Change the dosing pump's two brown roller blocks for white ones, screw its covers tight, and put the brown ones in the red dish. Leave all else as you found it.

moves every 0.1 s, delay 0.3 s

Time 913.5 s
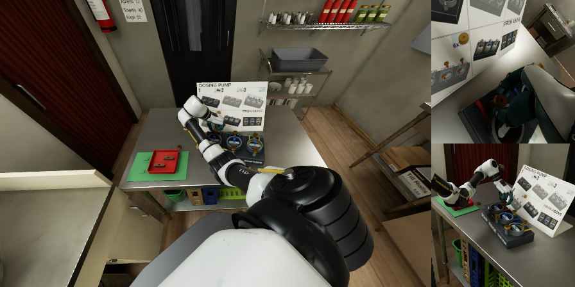C551 R499647393500600500590500543025t514526624i524565625m507567625r490543556l478541551e507615312 E460550

R500498499500441500500i499500500r500500503l500500502
R500498499500442500500m500499500r500500502
R499498499500443501500r500500502l501500502
R499499498500445501500
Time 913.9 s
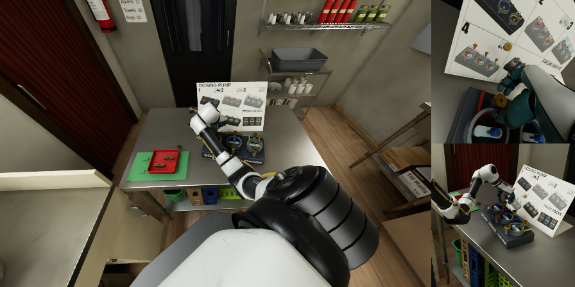C551 R499647393501600500529500596033t515523624i524571625m506571625r490541563l478540556e524625303 E460550

R500498498500447501500r500500502l500500502
R500498499499450501500r500499501
R500498500499451501500
R499498500499453501500
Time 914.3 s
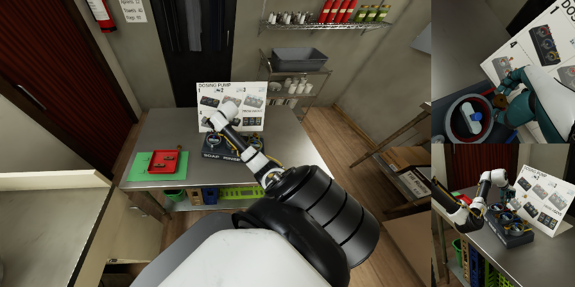C551 R498647393501600501451500587033t515523624i523570625m506570625r490541565l479540558e548621305 E460550

R500498500499453501500
R500498500499452501500l501499501
R500497500499453500500
R499497499499455500500
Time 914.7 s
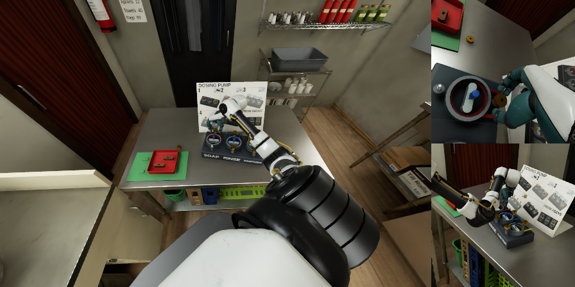C551 R498648393501600501407501536032t515523624i523570625m506570625r490540566l478540559e556611314 E460550

R499497498499457500500
R499498497500466500500
R499497497500482500500
hold
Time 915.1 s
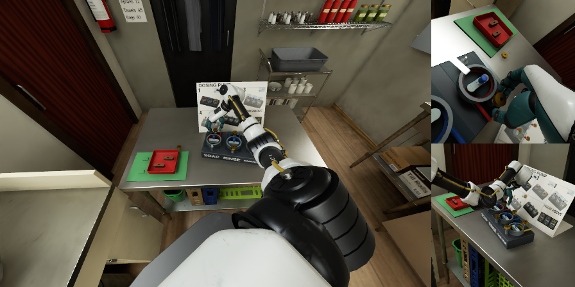C551 R499647393500600500404500472032t515523624i523570625m506570625r490540566l479539560e541604325 E460550

hold
R501498498500500500500
R500498498
hold
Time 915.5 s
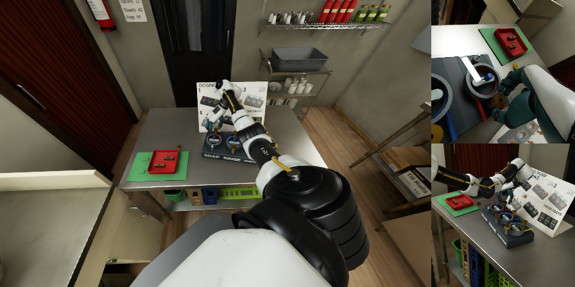C551 R499647393500600500413500451032t515523624i523570625m506570625r490540566l479539560e531598330 E460550

Rt500510500i500490500m500495500
hold
Rt500509500i500495500m500495500
Rt500498500m500495500
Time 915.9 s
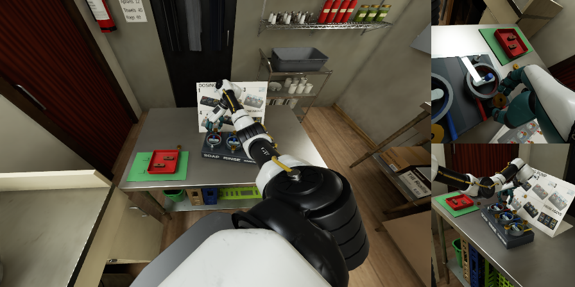C551 R498647393500600500413500450032t515523624i523570625m506570625r490540566l479539560e530597330 E460550

Rt500501500i500497500m500497500
Rt501510497i499492498m500496498r500501499l500500499
Rt502520494i499488497m500493497r500500497l500500497
Rt502522493i498488496m499493496l501500497
R500498498500507500500i498488496m499493497r500500497
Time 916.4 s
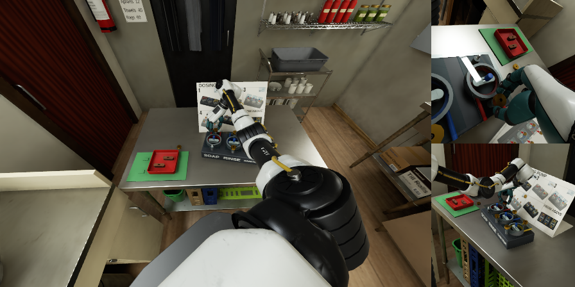C551 R498647393500600500413500450021t515528625i524564626m506564626r490540566l479539560e530597330 E460550

R500498498500522499500r500500497l501501497
R500498498501535499500
R500498498501542500500t504522493i498487496r500500497
R500498499500546501500t505524491i497485495m500492497r500500497l500500498
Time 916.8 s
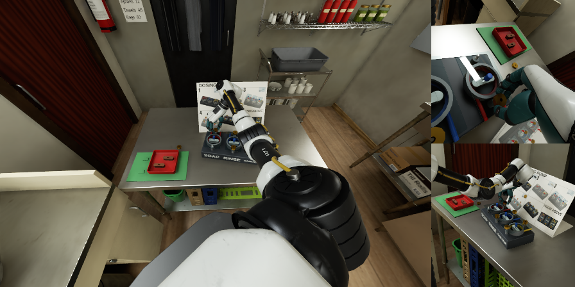C551 R499647393500600500410500457018t514530624i524563626m506562624r490540563l479539557e532598330 E460550

R500498499500547501500t506527490i497484494m500490496l500500498
R499498498501547501500t506528489r500501497l500500498
R499498498501548500500i497483494l500501498
R499498499500549500500
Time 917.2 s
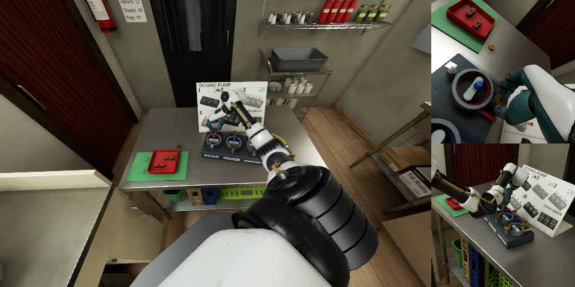C551 R498647393501600500401501516017t513531624i524563626m505562624r490540559l479540554e549607320 E460550

R499498499500550500500
R499498499501551500500r499501499l500501499
R499498499500554500500
R499498500500556499500
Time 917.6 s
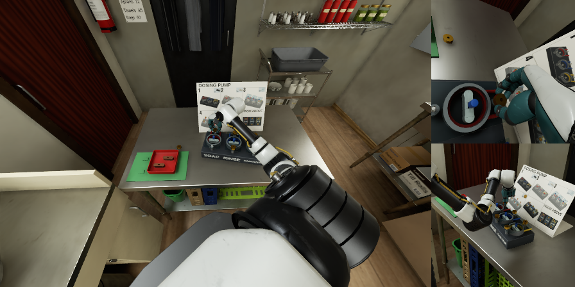C551 R498647393500600500434500575016t513531624i525563626m506562624r491541557l479541552e556615310 E460550

R499498500500558499500r500502500
R499498500500559499500
R499498500499559499500
R499498500499559499500
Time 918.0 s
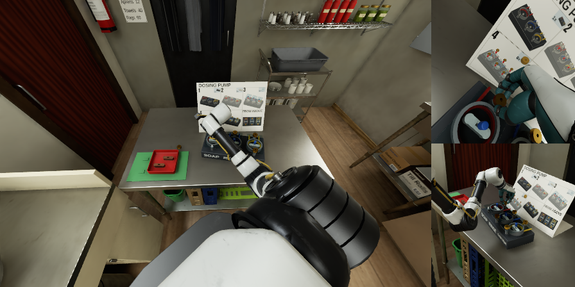C551 R499647393499600500504500600016t514531624i525563626m506562624r490542556l478541551e539625303 E460550

R499498499499559499500
R499498499499558499500
R499498499499555499500t507528489
R500497499499551499500
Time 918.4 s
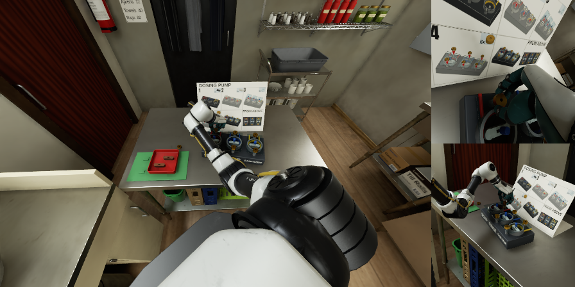C551 R499647394499600501577501564016t513531624i525562626m506562624r490543556l478541551e516622306 E460550

R500497498499534499500
hold
R500497498499503500500
hold
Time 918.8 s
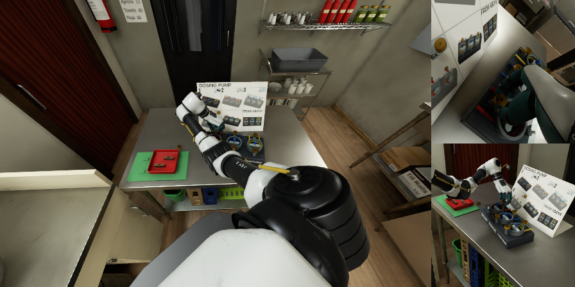C551 R499648394500600501600500495016t513531624i525562626m505562624r490543556l478541551e502607318 E460550

Rt508528489i496483494
Rt506523492i497486495m500492497
Rt502509498i499495499m500497499
R500498499499497500500t499499500i500501500m500501500
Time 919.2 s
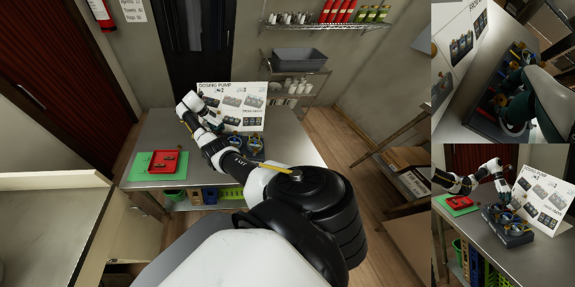C551 R499648393500600501599500489016t514531624i525562626m505562624r490543556l478541551e500604320 E460550

R500498499499482500500t499497500i500503500m500503500
R500498499500464500500t500496500i500505500m500505500
R500498498500451500500t501493499i500507499m501508500r500500503l501498502
R500498497499445500500m501508500r500498506l500498505
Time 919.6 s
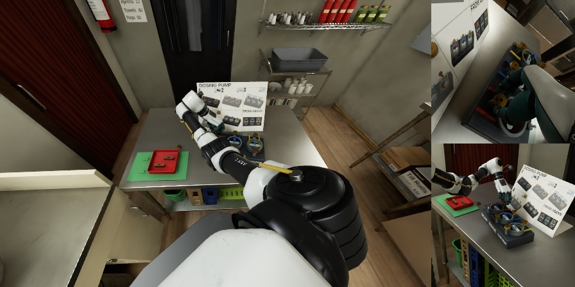C551 R499647394500600501600500493019t513529624i525564626m505563625r490543556l478541551e500604320 E460550

R500498498500442500500t501497500i499503500m501503501r500499504l500499504
R500498498500442500500r500498506l500501504
R499498498501442500500r500498504l501500504
R499498499501441500500t500501501m500499500l501499504
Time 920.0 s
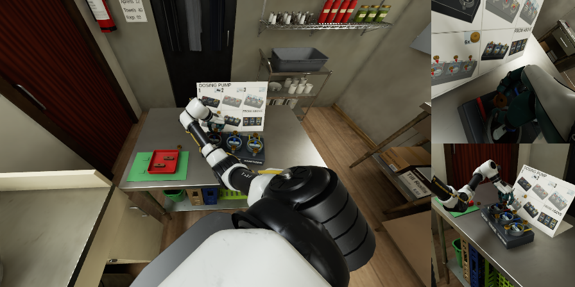C551 R499647393500600500581500559034t514522624i525570625m506572625r490542560l478539554e510618309 E460550

R499498499500441500500t500501500r500500502
R500498499500443500500
R500498499500445501500
R499498499499448501500
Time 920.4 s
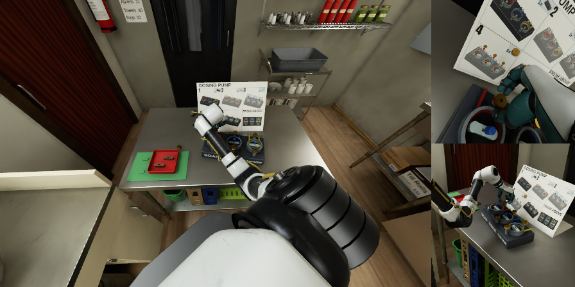C551 R499647394501600500511499599033t515523625i524571626m506571626r490540565l479539559e530626302 E460550

R499498499499449501500
R499498499499451501500
R500497500499453501500
R500497500499453501500
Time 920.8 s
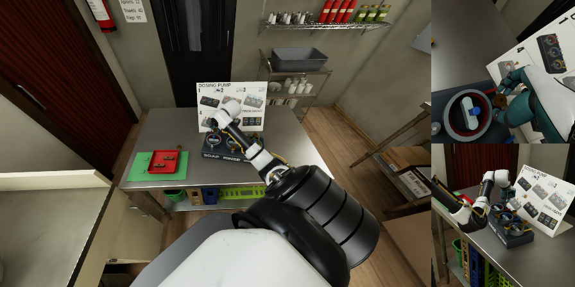C551 R498648393501600501438500578032t515523624i524571626m506570626r490540566l479539559e552619307 E460550

R500498500499452501500
R499498500499452500500
R499497499499455500500
R499497499499457500500
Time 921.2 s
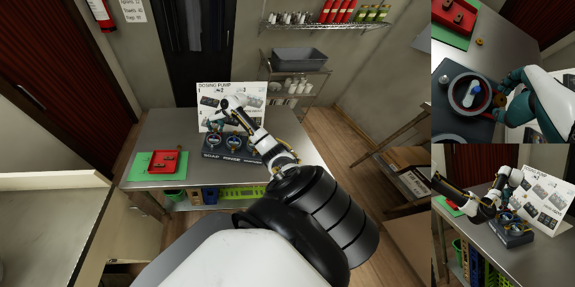C551 R498648393501600501402501521032t515523624i524571626m506570626r490540566l479539559e554610316 E460550

R499497498500465500500
R498496497500480500500
hold
hold
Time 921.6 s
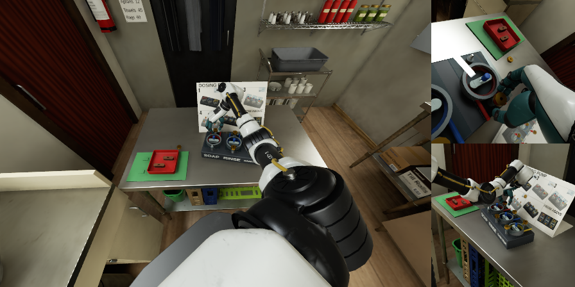C551 R499648394500600500408500460032t515523624i524571626m506570626r490540566l479539559e536602327 E460550

R501498497
R500498497500500500500
hold
Rt500509500i500494500m500494500
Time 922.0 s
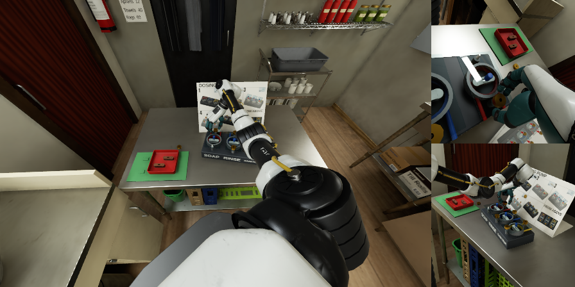C551 R498647393500600500413500450032t515523624i524571626m506570626r490540566l479539559e530597330 E460550

Rt500510500
R500498498t500504500i500493500m500494500
Rt500498500i500494500m500494500
Rt501506498i499496499m500497499
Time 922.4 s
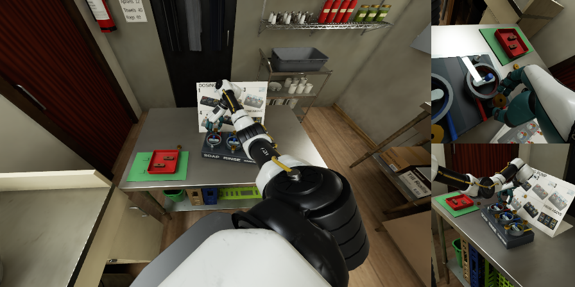C551 R498647393500600500413500450026t515527624i524568626m506568626r490540566l479539559e530598330 E460550

Rt502518495i499493497m500494497r500500498l500501498
Rt503529490i498489496m499491495r500500497l500500497
Rt504529489i498488496m499490495
R500498498500506500500t504529489i498486495m499489495r500500497l501500498
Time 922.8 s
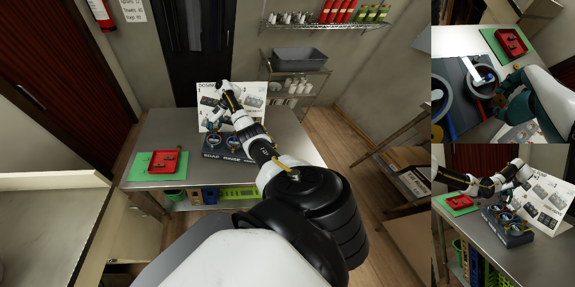C551 R498647393500600500413500450020t515528624i524563626m506563626r490540566l479539559e530598330 E460550

R500498498500521500500r500500497l501501498
R500498498500534500500t504527490l501501498
R500498498501541500500r500500497l500500498
R500498498501546500500m500489495l500500498
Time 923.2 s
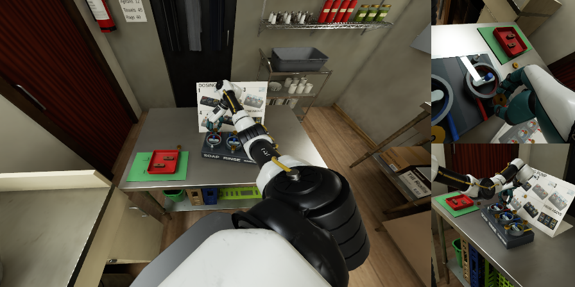C551 R499648393500600500410500456017t514531624i524563625m506562625r490540562l479539556e531598330 E460550

R499498498500548501500
R499498498500548501500r500501498l500501498
R499498498501547501500
R499498498501548500500
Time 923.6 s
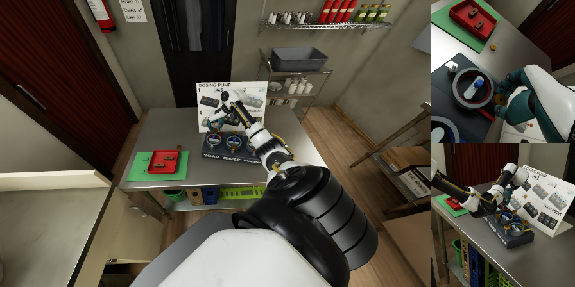C551 R498647393501600500401501514017t513531624i524563625m506562625r490540559l479540553e548607320 E460550

R499498499500550500500t506527489r499501498l500501499
R499498499500552500500
R499498499501554499500
R499498499501556499500
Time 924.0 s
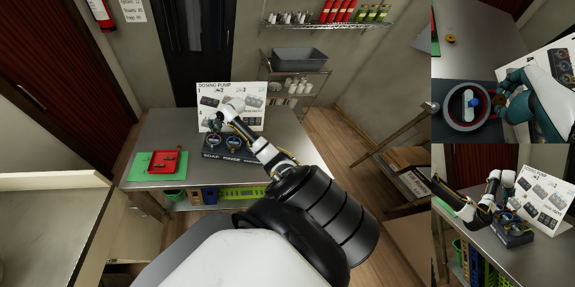C551 R498647393500600500432500573017t513531624i524563625m506562625r491541558l479541552e556614310 E460550

R499498500500558499500i497485495r500502499
R499498500500558499500
R499498500500558498500
R499498500500559498500
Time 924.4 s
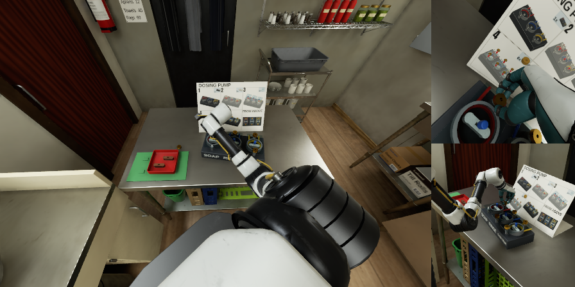C551 R499648393499600500502500600017t514531624i524563625m506562625r490542556l478542551e540625303 E460550

R499498500499560499500
R499497500499558499500
R499497500499556499500t507528490
R500497499500552499500
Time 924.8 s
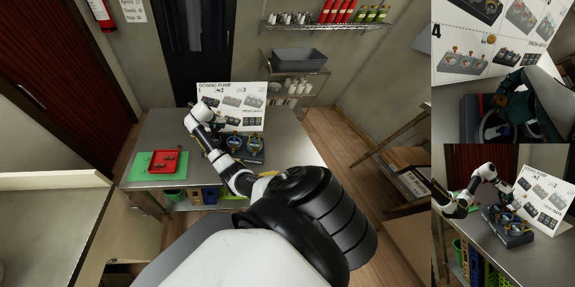C551 R499648393499600501575500566017t513531624i524563625m506562624r490543556l478542551e516623306 E460550

R500497499500536499500
hold
hold
hold
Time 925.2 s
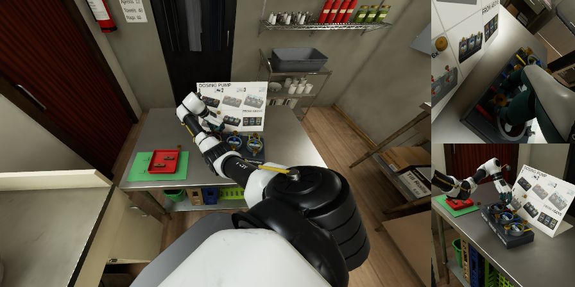C551 R499648393500600501600501496017t513531624i524563625m506562624r490543556l478542551e502608317 E460550

Rt504517494i499491497m500493497
R500497499500497500500t500503500i500498500m500499500
R500498499500481500500t500498500i500502500m500502500
R500498499500462499500t500496500i500504500m500504500
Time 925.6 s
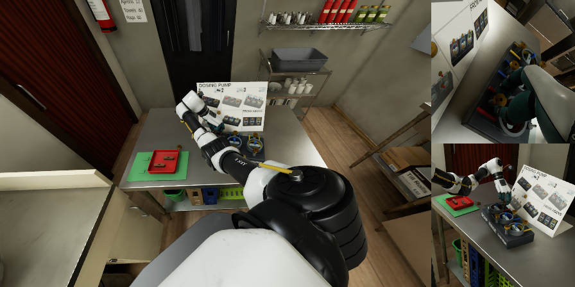C551 R499648393500600501599500490017t514531624i524563625m506562624r490543556l478542551e500604320 E460550

R500498499499450499500t501493500i500507500m500507500r500499501l500499501
R500498498499445499500t501493500i500506500m500508500r500499502
R500498498500442500500t501496500i500503500r500498506l500498505
R501498498501441500500t501499500m501501500r500499504l501499504
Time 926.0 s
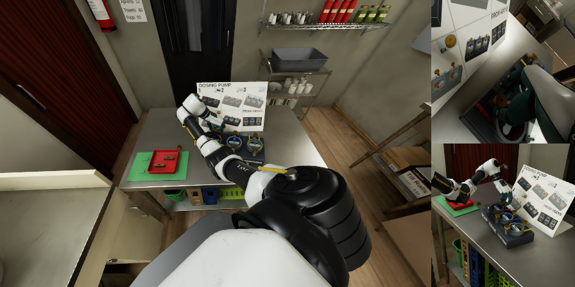C551 R499648393500600501597500524023t514527624i524566625m506566625r490543556l478542551e504611315 E460550

R501498499501441500500r500498507l501498504
R500498499500441500500r500499505l501499504
R499498499500442500500t500501500
R499498499500444500500r500500502l500500503
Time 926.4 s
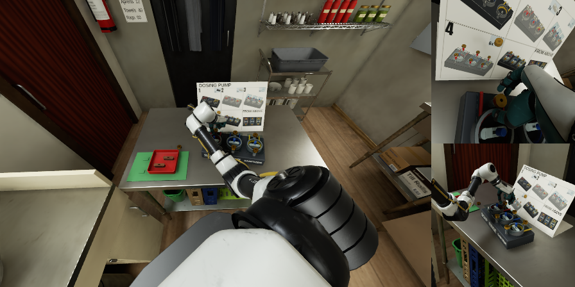C551 R499648393500600500548500588034t515522624i524571626m506572625r490541561l478540555e519624304 E460550

R500498499500445501500
R500498499499447501500
R500498499499449501500
R500498499499452501500
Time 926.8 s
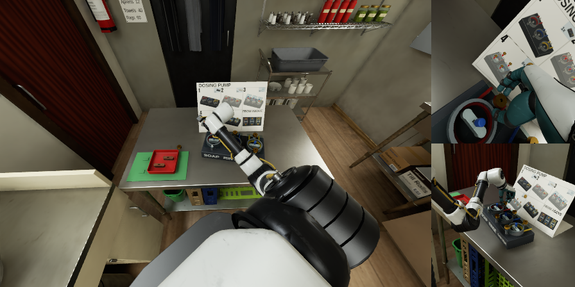C551 R498648393501600500469500595032t515523624i524571626m507571625r490540566l479539559e542624304 E460550

R500498500499453501500
R500498500499453501500
R500498500499452501500
R500497500500453501500
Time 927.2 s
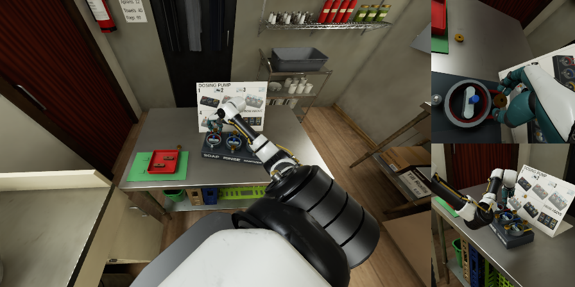C551 R498648393501600500414501551032t515523624i524571626m507571625r490540566l479539560e556613312 E460550

R499497499500455500500
R499498499500458500500
R499497497500466500500
R499497497500481500500
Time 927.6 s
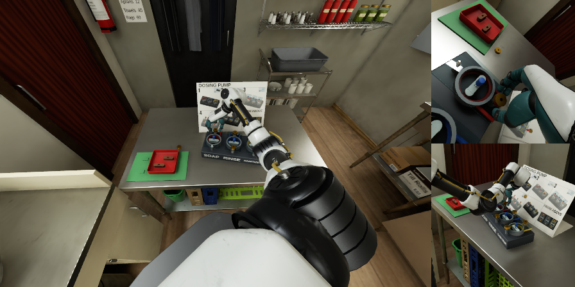C551 R499648393500600501401500486032t515523624i524571626m507571625r490540566l479539560e546606322 E460550

hold
hold
hold
hold
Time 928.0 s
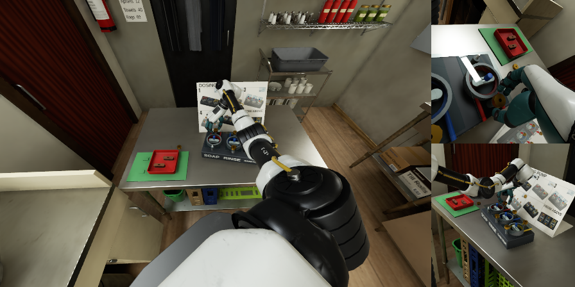C551 R498648393499600500413500450032t515523624i524571626m507571625r490540566l479539560e531598330 E460550

Rt500505500i500494500m500496501
Rm500490501
Rt500505500i500494500m500493500
Rt500501500i500494500m500494500
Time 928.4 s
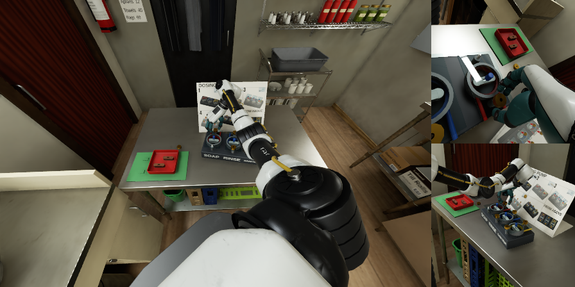C551 R498648393500600500413500450032t515523624i524571626m507571625r490540566l479539560e530597330 E460550

Rt501507498i499497499m499498498
Rt502518494i499493497m499493496r500500498l501501498
Rt503527490i498489495m499488494r500500497
R500497498t503527490i498487496l501500497
R500497497500502500500t502524491i498488496r500500497l501500497
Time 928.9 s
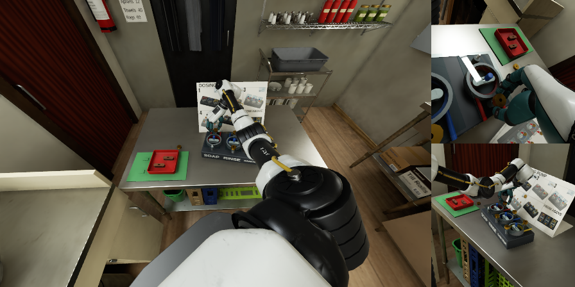C551 R498648393500600500413500450021t515527625i524563626m507563626r490540566l479539560e530597330 E460550

R500497498500515500500t501518495i498491498m500491497r500500497
R500497498500530499500l500500498
R501497498500539500500r500500497l500500498
R500498498500544500500l500500498
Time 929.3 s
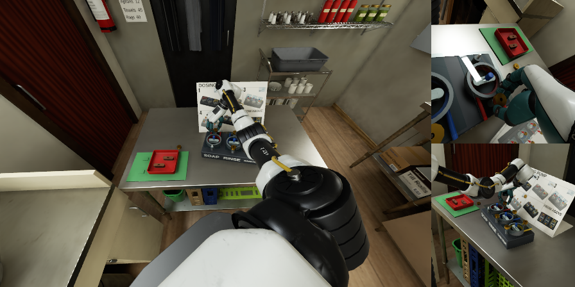C551 R498648393500600500413500451018t516530624i524563625m506563625r490540563l479539557e530598330 E460550

R500498498500547500500t502521493i499490496m499489495r500501497l500501498
R499498498501548501500t503524492i498488496m499488495l500501498
R499498498501548501500t504526490i498488496m499486494
R500497499501547500500m500487494r499501498l500501499
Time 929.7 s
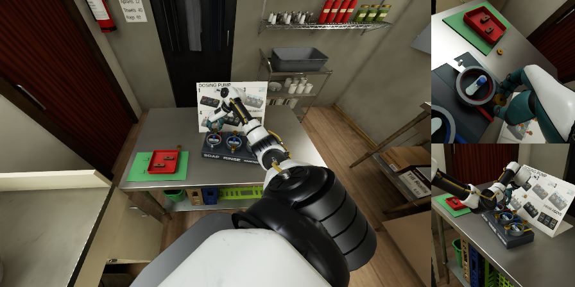C551 R499648393501600500400501499019t514529624i523563625m506563625r490540559l479539554e547607322 E460550

R499498499500549500500i498488496l500501499
R499498499501550500500r500501499
R499498499501553499500
R499498499500555499500r500502499
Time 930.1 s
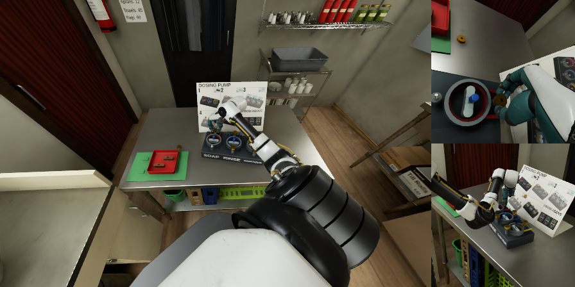C551 R498648393500600500421500562018t513530624i524563625m506563625r490541557l479541552e556614311 E460550

R499498500500557499500
R500497500500558499500
R500497499500560499500
R499497499499560499500
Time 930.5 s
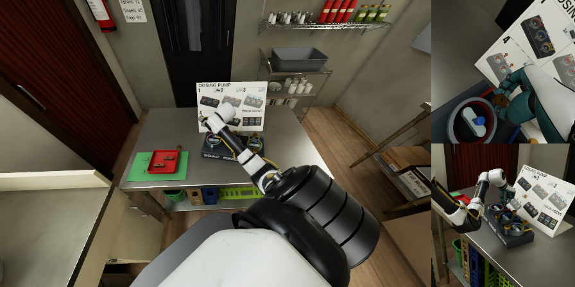C551 R498648393499600500483500599018t513530624i524562625m507564625r490542556l478541551e542624303 E460550

R499497499499559498500t506526490
R499497499499559498500
R499497499500557499500
R500497499500554499500
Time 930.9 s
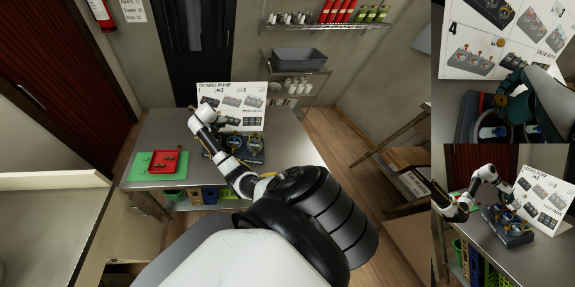C551 R499648393498600500562501579018t513530624i524562625m507563625r490543556l478541551e519624305 E460550

R500496499499543499500
R500496498499523499500
hold
R500496498499501500500
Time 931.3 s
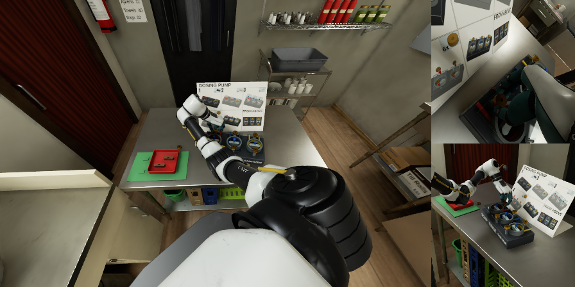C551 R499648394499600501599501510018t514530624i524562625m507563625r490543556l478541551e503610316 E460550

hold
Rt505524492i498489496m499488495
Rt503513496i499494498m499493497
R500497499t500501500i500499500m500499500
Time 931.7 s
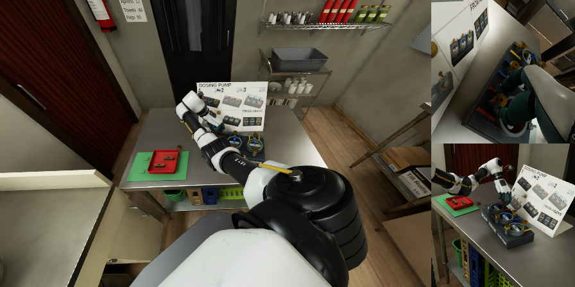C551 R499648393500600500599500490018t514530624i524562625m507563625r490543556l478541551e500604319 E460550

R500497499501491500500t500498500i500502500m501502500
R500497499501473500500t500496500i500504500m501504500
R500499498500457500500t501495500i500507500m500506500r500499502l500499502
R500499497500448500500t500495500m500506500r500498504
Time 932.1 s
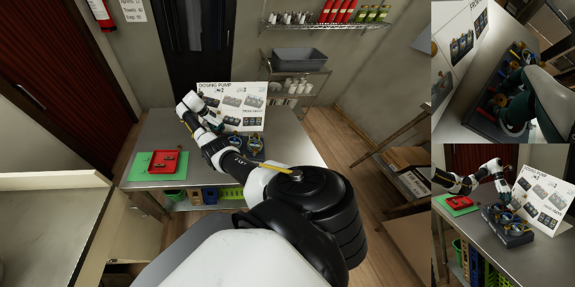C551 R499648393500600500599500490019t514529624i524563625m506564625r490543556l478541551e500603320 E460550

R500499498500444500500t501497500m500503500r500497505l501498505
R500499498500442499500r500499506l501499503
R500498499500441499500
R500498499500442500500r500500502l500500502
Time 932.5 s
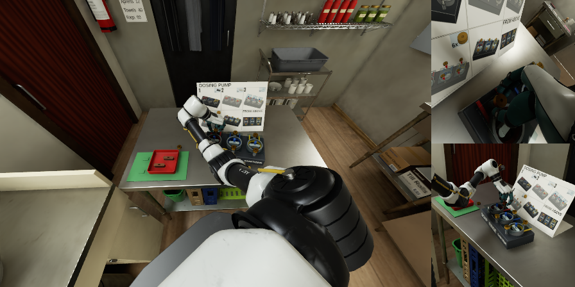C551 R499648393499600500591500541030t515524624i524569625m507570626r490542557l478541553e508616311 E460550

R500498499500442501500t500501500r500500502
R500499498500443501500r500500502
R499498498500444501500r500500502l500500502
R499498499500446501500r500500502
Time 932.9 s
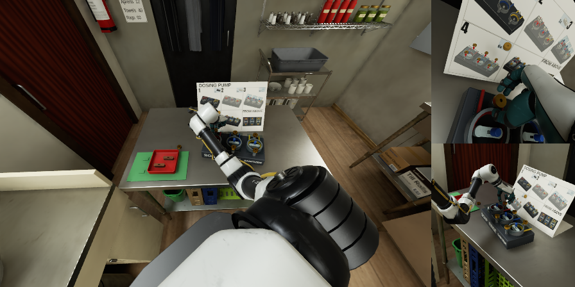C551 R499648394501600500531500595033t515523624i524570625m507571625r490541563l479539556e527625303 E460550

R499498499500448501500
R500498499499462501500l501500501
R500498500499481502500
hold
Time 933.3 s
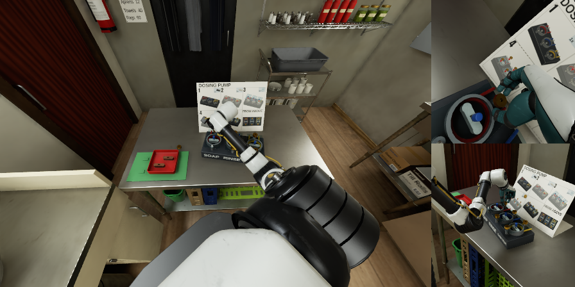C551 R498647393501600501453500588032t515524624i524570625m507571625r490541565l478539558e550620306 E460550

hold
hold
R500498499
hold
